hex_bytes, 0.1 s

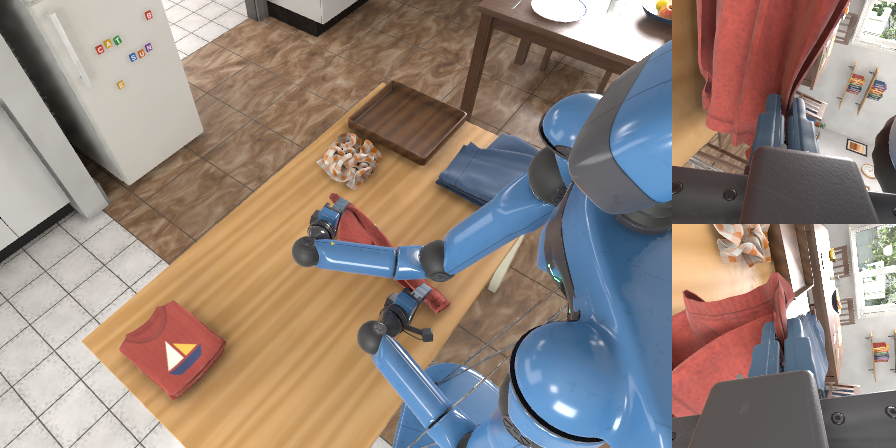R -9 1057 853, 39 28 88, 22 -95 21, 7. L 199 1112 608, 62 34 70, 24 -94 24, 7. Base. Camera 1213, -2 80 60, 100 2 0

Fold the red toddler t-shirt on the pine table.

8167C07CA800800800EBC8017D77EF800800800EC0800800800
